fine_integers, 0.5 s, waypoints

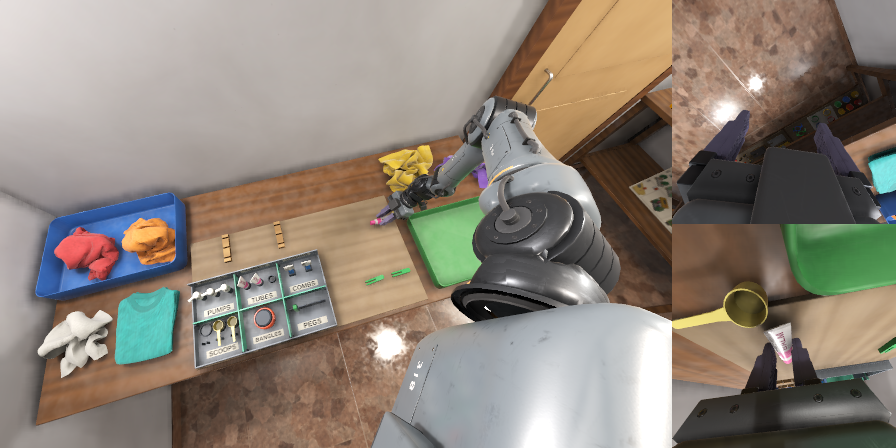R 248 -530 37, 42 43 -80, -72 70 0, 24. L 300 401 179, 0 0 -100, 100 0 0, 94. Base. Camera 190 -53 931, 21 -37 -90, -87 -48 0
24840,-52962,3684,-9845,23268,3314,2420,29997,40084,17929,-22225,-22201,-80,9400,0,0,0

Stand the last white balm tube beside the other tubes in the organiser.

26181,-50904,16616,-11496,22518,1371,1843,29997,39997,17909,-22228,-22205,-72,9400,4,16,0
